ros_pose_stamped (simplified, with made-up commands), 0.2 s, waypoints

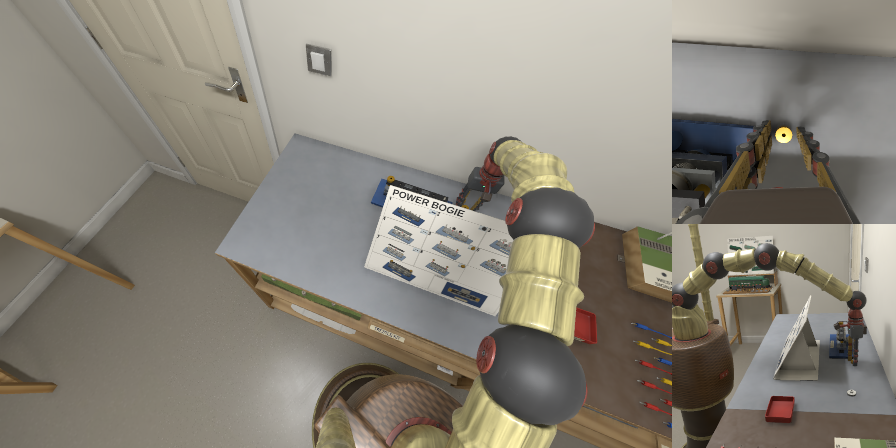R 762 272 24, 0 0 -100, 45 -89 0, 41. Base. Camera 30 241 885, 36 33 -87, 68 -73 0
pose: {position: {x: 0.7618, y: 0.2719, z: 0.0243}, orientation: {x: 0.973, y: 0.231, z: -0.002, w: 0.001}}
gripper: {position: 0.0407}
base: {forward: 0.0000, left: 0.0000, turn_left: 0.000}

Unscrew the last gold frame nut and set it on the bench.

pose: {position: {x: 0.7614, y: 0.2724, z: 0.0459}, orientation: {x: 0.976, y: 0.218, z: -0.003, w: 0.001}}
